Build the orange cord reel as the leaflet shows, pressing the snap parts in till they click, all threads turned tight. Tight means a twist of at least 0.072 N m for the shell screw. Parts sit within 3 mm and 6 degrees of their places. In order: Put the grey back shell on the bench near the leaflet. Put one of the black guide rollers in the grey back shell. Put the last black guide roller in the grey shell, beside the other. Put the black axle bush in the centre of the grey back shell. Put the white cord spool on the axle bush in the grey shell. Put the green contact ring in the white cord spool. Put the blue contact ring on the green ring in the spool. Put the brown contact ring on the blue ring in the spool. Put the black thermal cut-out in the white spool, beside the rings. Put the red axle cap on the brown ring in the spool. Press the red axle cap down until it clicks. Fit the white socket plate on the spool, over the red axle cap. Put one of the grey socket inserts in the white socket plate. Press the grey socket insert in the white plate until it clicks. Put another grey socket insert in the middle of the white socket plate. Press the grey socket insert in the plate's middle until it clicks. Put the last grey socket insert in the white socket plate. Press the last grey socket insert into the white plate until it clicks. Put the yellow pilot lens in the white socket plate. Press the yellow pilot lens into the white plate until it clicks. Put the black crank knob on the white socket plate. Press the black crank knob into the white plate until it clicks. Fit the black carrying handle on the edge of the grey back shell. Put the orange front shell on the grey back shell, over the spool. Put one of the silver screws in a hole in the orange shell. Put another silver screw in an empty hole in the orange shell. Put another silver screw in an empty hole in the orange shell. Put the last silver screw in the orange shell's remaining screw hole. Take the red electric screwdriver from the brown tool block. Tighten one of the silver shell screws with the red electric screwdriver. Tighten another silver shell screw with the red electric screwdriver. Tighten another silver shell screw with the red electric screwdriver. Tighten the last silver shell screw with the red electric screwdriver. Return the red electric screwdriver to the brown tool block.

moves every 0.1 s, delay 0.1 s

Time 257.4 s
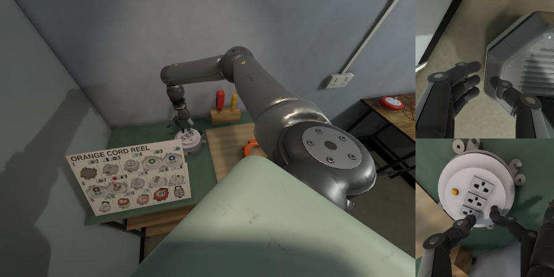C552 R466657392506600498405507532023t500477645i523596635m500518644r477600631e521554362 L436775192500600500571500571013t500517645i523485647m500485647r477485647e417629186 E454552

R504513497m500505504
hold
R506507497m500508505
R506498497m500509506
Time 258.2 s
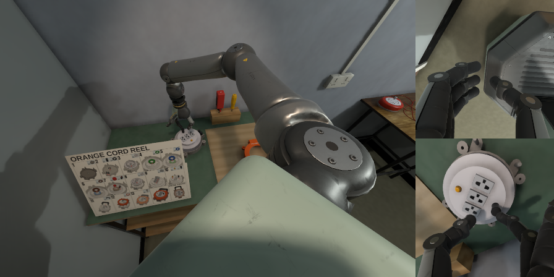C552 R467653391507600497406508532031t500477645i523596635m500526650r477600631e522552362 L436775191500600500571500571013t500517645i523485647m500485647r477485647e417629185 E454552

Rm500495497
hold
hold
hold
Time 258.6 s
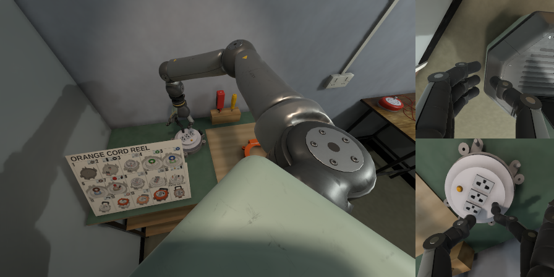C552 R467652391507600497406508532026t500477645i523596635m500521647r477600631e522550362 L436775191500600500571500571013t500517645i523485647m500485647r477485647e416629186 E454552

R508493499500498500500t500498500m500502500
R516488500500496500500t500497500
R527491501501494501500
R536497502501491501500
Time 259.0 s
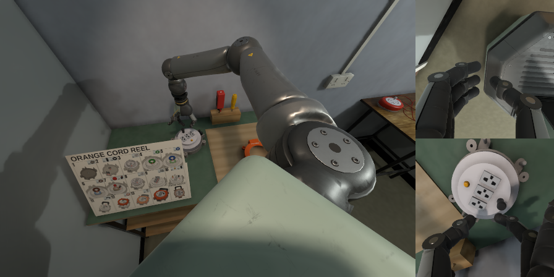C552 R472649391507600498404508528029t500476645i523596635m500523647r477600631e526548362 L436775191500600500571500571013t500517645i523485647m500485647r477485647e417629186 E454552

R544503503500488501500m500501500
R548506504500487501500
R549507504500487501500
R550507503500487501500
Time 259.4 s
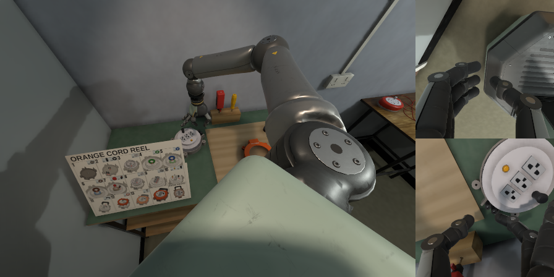C552 R491651393506600499401506510031t500475645i523596635m500523647r477600631e544548363 L436775191500600500571500571013t500517645i523485647m500485647r477485647e416629186 E454552

R551508503500487502500
R549507504500487502500e540501490
R551508503500486501500e536500488
R550507503500486501500
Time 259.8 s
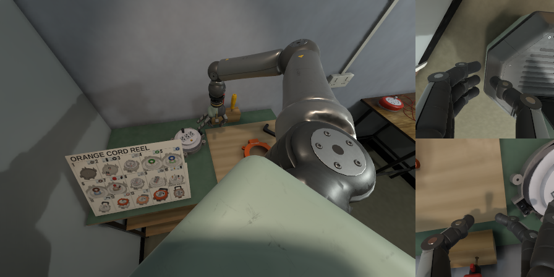C552 R513655395503600500401503490031t500475645i523596635m500524647r477601631e563549359 L436775191500600500571500571013t500517645i523485647m500485647r477485647e416629186 E454552

R550507503500486501500
R550507504500486501500
R551507503500487501500
R551507503500487501500
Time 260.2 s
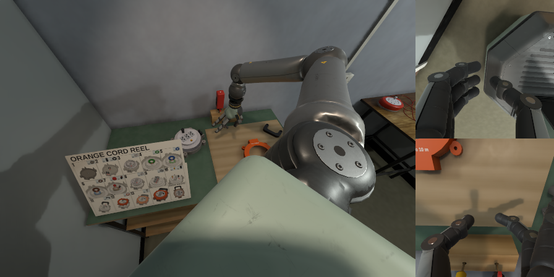C552 R535658397501600500405501469031t500475645i523596635m500524647r477601631e578551352 L435775191500600500571500571013t500517645i523485647m500485647r477485647e416629186 E454552

R550507503500486501500
R549507503500486501500
R549507504499487501500
R549507504499487501500
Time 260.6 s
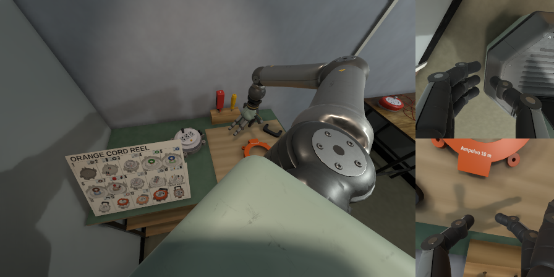C552 R557662399499600499413499450031t500475645i523596635m500524647r477601631e589553345 L435775191500600500571500571013t500517645i523485647m500485647r477485647e416629186 E454552

R549507503500486501500
R550507503500486501500
R549506503500487500500
R545506504500488500500
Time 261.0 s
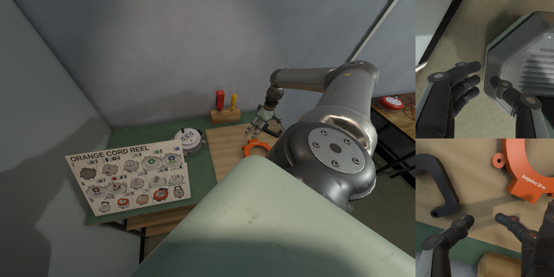C552 R579666401498600497426496433031t500475645i523596635m500524647r477601631e594554341 L435775191500600500571500571013t500517645i523485647m500485647r477485647e416629186 E454552

R538507503500489501500
R532508502500491500500
R521509501500493500500
R512509500500495500500
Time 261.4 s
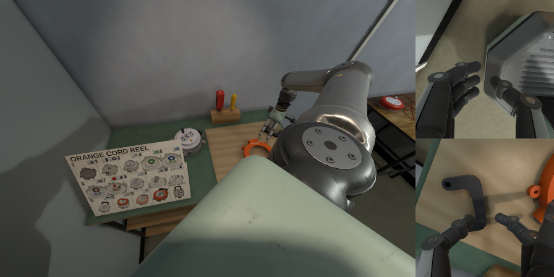C552 R595670403497600496437495423031t500475645i523596635m500524647r477601631e592555342 L435775191500600500571500571013t500517645i523485647m500485647r477485647e416629186 E454552

R506505499
hold
hold
hold
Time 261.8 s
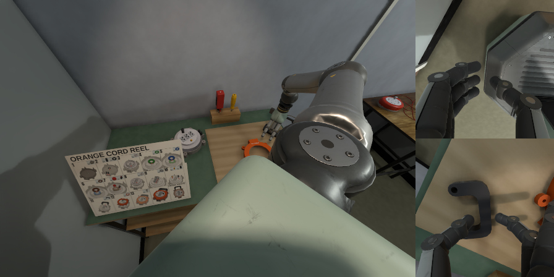C552 R597672403497600495439494421031t500475645i523596635m500524647r477601631e590556344 L435775191500600500571500571013t500517645i523485647m500485647r477485647e416629186 E454552

R500499499
R500500499
R499505498
R499509497
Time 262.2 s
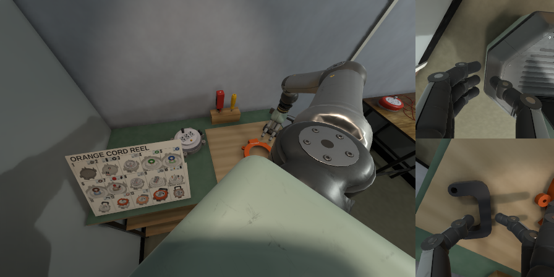C552 R597673403497600495439495421031t500475645i523596635m500524647r477601631e590556344 L435775191500600500571500571013t500517645i523485647m500485647r477485647e416629186 E454552

R500510497
R500509499
R499505499
hold
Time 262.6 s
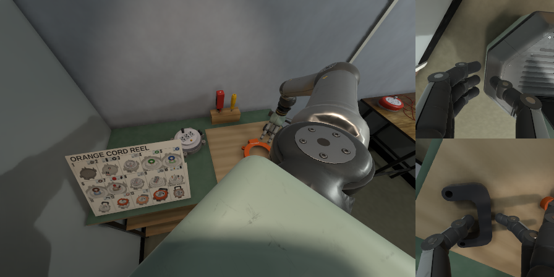C552 R597677403497600495439494421031t500475645i523596635m500524647r477601631e588558346 L435775191500600500571500571013t500517645i523485647m500485647r477485647e416629186 E454552

hold
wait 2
R500499499t500501500i500506494m500498500r500502498
Rt500505500m500495500
R501499498
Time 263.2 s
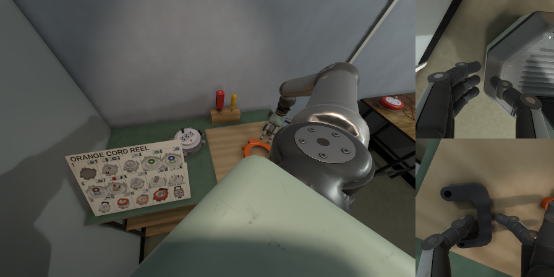C552 R596677403497600495439495421031t500475645i523596635m500523647r477600631e587558346 L435775191500600500571500571013t500517645i523485647m500485647r477485647e416629186 E454552

Rt500505500m500495500
Rt500505500m500495500
Rt500505500m500495500
Rt500505500m500495500
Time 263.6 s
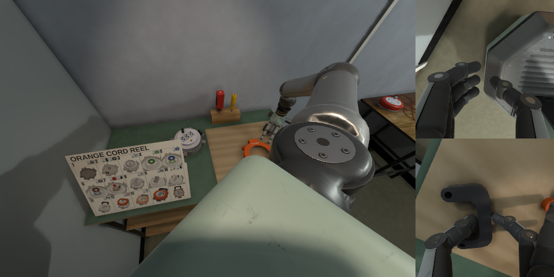C552 R597678403497600495439495421020t500480645i523598634m500518647r477600632e588558346 L435775191500600500571500571013t500517645i523485647m500485647r477485647e416629186 E454552

Rt500501500m500497499
Rt500506497i500503497m500488495r500501499
Rt500512495i500499500m500480491r500498502
Rt500515494i500497503m500478490r500495504
Ri500496503m500478490r500493505
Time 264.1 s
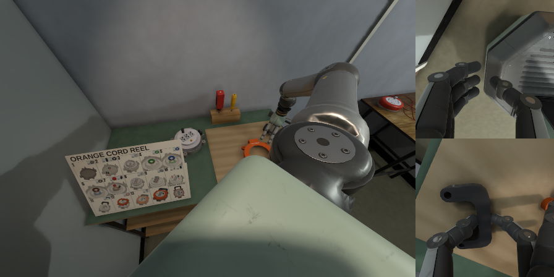C552 R597678403497600495439495421015t500482645i523595636m500515646r477598633e588558345 L435775191500600500571500571013t500517645i523485647m500485647r477485647e416629186 E454552

Ri500496502r500493505
Ri500496502r500493505
Ri500494504r500493504
Ri500493504r500494504
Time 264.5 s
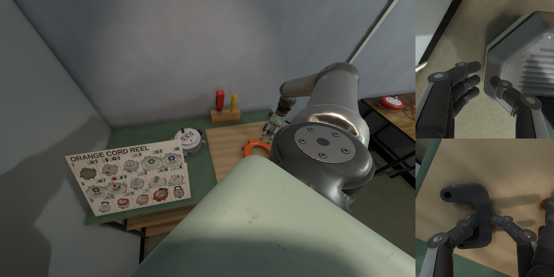C552 R597678403497600495439495421014t500483645i523590639m500514646r477590639e588558345 L435775191500600500571500571013t500517645i523485647m500485647r477485647e416629186 E454552

R499498499
Rr500496502
Ri500496502r500498501
Ri500495502
Rr500498501
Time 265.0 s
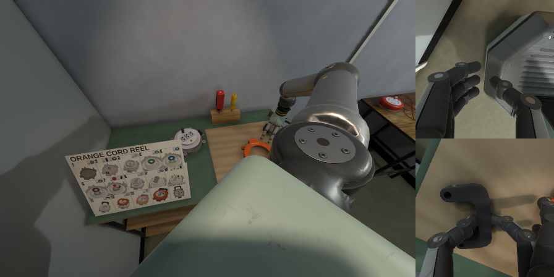C552 R596677403497600495439495421014t500483645i523582643m500514646r477583643e588558345 L435775191500600500571500571013t500517645i523485647m500485647r477485647e416629186 E454552

R500495498
R499487498
R492482497
R481481494
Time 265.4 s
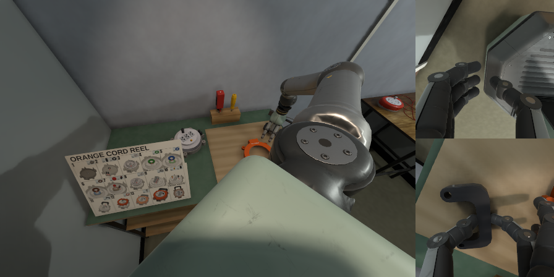C552 R596674402497600495439495421014t500483645i523578645m500514646r477582644e589557344 L435775191500600500571500571013t500517645i523485647m500485647r477485647e416629186 E454552

R469483491500501500500
R460488488499502500500
R454491487499502500500
R451492487500502500500
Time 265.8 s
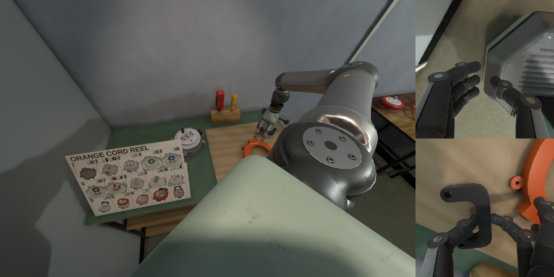C552 R581668399497600495438495422014t500483645i523578645m500514646r477582644e594555341 L435775191500600500571500571013t500517645i523485647m500485647r477485647e416629186 E454552

R450493487500502500500
R451493486500502500500
R451493486500502501500
R450493486
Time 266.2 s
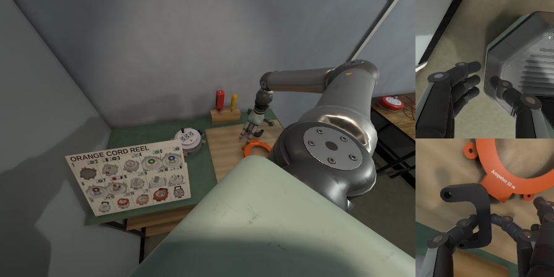C552 R560665393498600496436495424014t500483645i523578645m500514646r477582644e593554341 L435775191500600500571500571013t500517645i523485647m500485647r477485647e416629186 E454552

R452493486500501500500
R451493487500502500500
R451493486499502501500
R451493486499502501500
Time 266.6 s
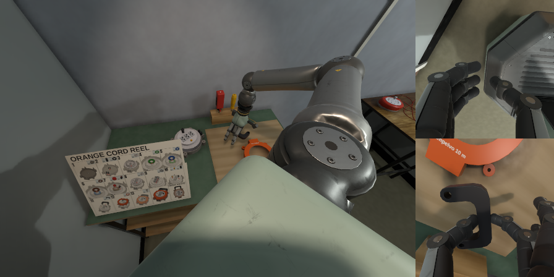C552 R538663388497600496434495425014t500483645i523578645m500514646r477582644e588554346 L435775191500600500571500571013t500517645i523485647m500485647r477485647e416629186 E454552

R451493486500502500500
R450492487
R452493487500501500500
R451493486500502500500
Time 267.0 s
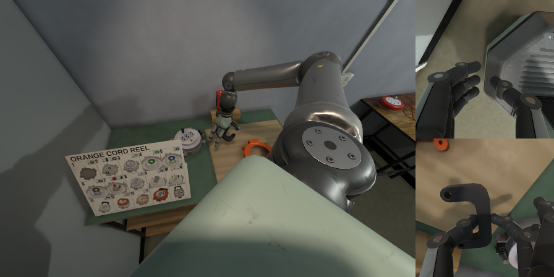C552 R516660382497600496432495427014t500483645i523578645m500514646r477582644e577554353 L435775191500600500571500571013t500517645i523485647m500485647r477485647e416629186 E454552

R451493486500502500500
R450493486500502501500
R451493486e460497513
R452492486500502500500e458496511
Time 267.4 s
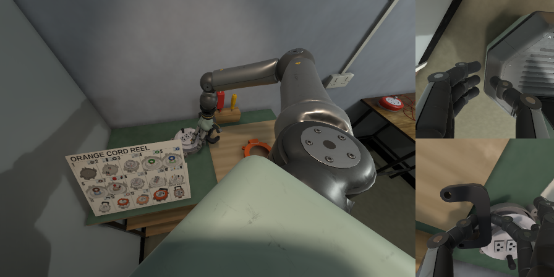C552 R495658376497600496430495429014t500483645i523578645m500514646r477582644e563554359 L436775191500600500571500571013t500517645i523485647m500485647r477485647e416629186 E454552

R451492487e456497509
R452493486500502500500
R451493486
R451495486500501500500
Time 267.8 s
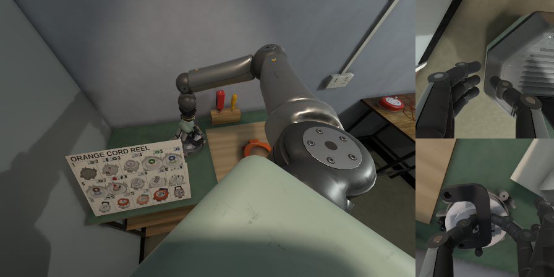C552 R473655371497600496428495431014t500483645i523578645m500514646r477582644e544553363 L436775191500600500571500571013t500517645i523485647m500485647r477485647e417629186 E454552

R452499487500502500500
R455504487
R461510489501501501500
R471517492501502501500
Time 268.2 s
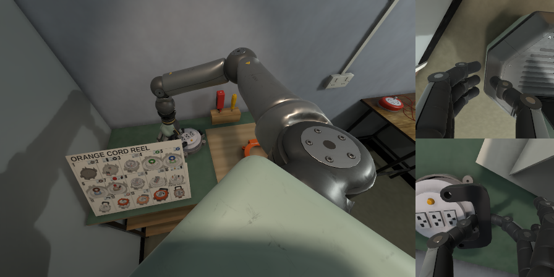C552 R452656366497600496426495433014t500483645i523578645m500514646r477582644e524555362 L436775191500600500571500571013t500517645i523485647m500485647r477485647e417629186 E454552

R482519494
R491518497
R498512499
R501505499
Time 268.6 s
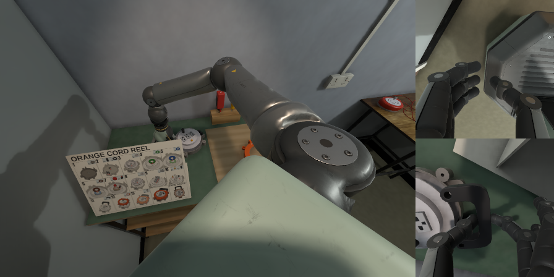C552 R445664364497600496425495434014t500483645i523578645m500514646r477582644e514560360 L436775191500600500571500571013t500517645i523485647m500485647r477485647e417629186 E454552

hold
hold
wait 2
R501500500
hold
